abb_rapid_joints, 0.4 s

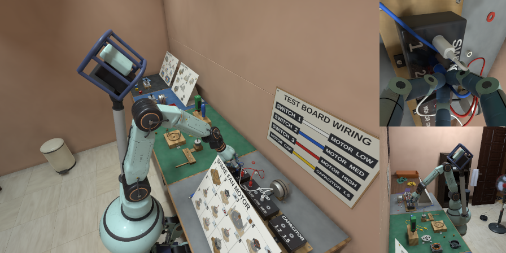R joints -8 3 120 -46 25 72, 480 -6 84, 47 -22 -85, 77 -37 52, 2, tips 0 -5 144, 9 7 146, -10 6 146. Torso joints 157. Base. Camera 101 -639 899, 18 78 -59, 95 -29 -9
MoveAbsJ [-7.7,3.3,120.1,-46.0,24.9,71.9], vmax, fine, tool0;
g_MoveTo 2.4;
Set_thumb [0.0,-4.8,143.8];
Set_index [9.0,6.7,146.3];
Set_middle [-9.8,6.3,146.3];
Set_torso [156.7];
Set_base [0.0,0.0,0.0];

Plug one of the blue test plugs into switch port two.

MoveAbsJ [-7.4,3.0,119.2,-43.0,25.9,68.5], vmax, fine, tool0;
g_MoveTo 0.0;
Set_thumb [0.0,-3.9,143.1];
Set_index [2.0,0.7,142.3];
Set_middle [-1.9,1.8,142.0];
Set_base [0.1,0.0,0.0];
